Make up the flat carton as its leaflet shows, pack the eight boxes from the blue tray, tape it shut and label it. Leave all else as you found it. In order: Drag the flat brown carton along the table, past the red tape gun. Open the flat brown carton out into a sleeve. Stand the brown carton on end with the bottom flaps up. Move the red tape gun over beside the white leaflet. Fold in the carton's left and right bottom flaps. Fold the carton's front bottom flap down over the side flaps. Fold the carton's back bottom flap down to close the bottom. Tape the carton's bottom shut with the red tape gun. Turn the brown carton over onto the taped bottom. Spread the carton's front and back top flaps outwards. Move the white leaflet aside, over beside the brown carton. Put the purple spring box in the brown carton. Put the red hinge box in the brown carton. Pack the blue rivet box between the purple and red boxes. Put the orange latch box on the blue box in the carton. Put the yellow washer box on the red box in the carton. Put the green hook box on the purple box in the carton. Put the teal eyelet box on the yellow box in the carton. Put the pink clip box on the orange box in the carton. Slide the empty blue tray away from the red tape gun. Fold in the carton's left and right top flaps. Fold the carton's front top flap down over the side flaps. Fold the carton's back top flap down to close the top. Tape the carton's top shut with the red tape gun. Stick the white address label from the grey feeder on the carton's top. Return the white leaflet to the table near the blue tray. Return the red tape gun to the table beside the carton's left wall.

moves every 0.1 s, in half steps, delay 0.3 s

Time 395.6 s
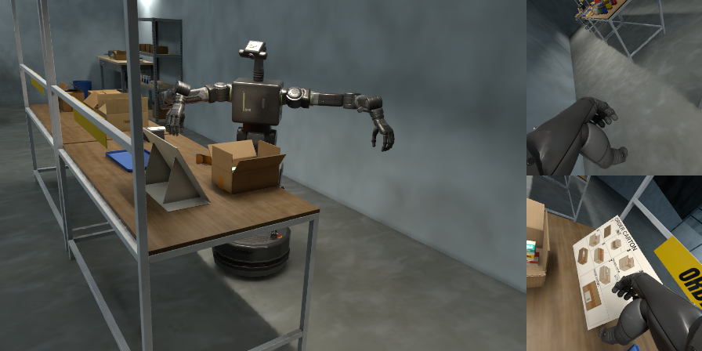C519 R405616752502600495486495401066t515506625i521588625m504587625r488588622l472590609e373594846 L651624753496600507451492587052t515486624i521420626m504419625r487419621l473417609e633583849

R546456429492464503500
R536464445494472501500
R518480472496484500500
hold
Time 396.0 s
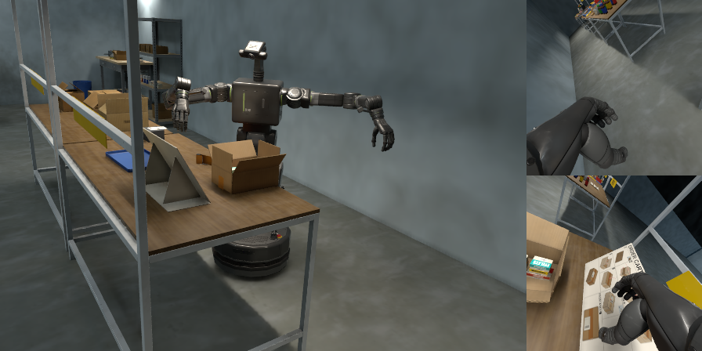C519 R415607737502600491512490401066t515506625i521588625m504587625r488588622l472590609e382591833 L651624752496600507451493587052t515486624i521420626m504419625r487419621l473417609e633583849

R496498505
hold
hold
hold
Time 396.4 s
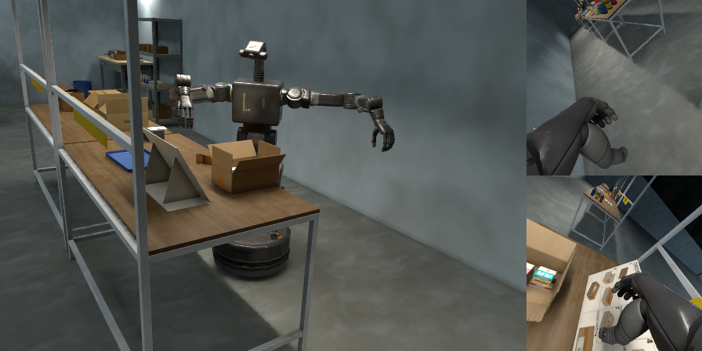C519 R420603730503599488525488404066t515506625i521588625m504587625r488588622l472590609e388588827 L651624752496600507451492587052t515486624i521420626m504419625r487419621l473417609e633583849

hold
hold
R498496504
hold
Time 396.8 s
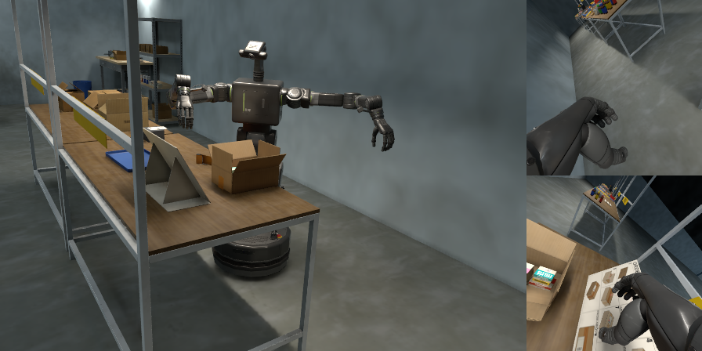C519 R420603730503599488525488404066t515506625i521588625m504587625r488588622l472590609e388589827 L651624752496600507451492587052t515486624i521420626m504419625r487419621l473417609e633583849

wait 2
R499496503 L499496503
R499484503e510502496 L498484504e501488502
R499466506e521498492 L498466504e501474502
R499450506e530490491 L499450503e500464500
R498450504e532482492 L499448503e499464498
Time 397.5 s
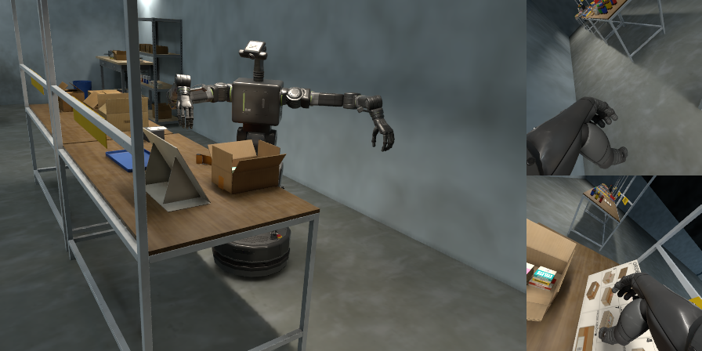C519 R420603730503599488525488404066t515506625i521588625m504587625r488588622l472590609e388588827 L651624752496600507451493587052t515486624i521420626m504419625r487419621l473417609e633583849

R498454501e532478492 L498450501e499464498
R498468501e528484492 L497464499e498474497
R497484499e525500491 L497480499e498490497
R498498501e516510492 Le499502498
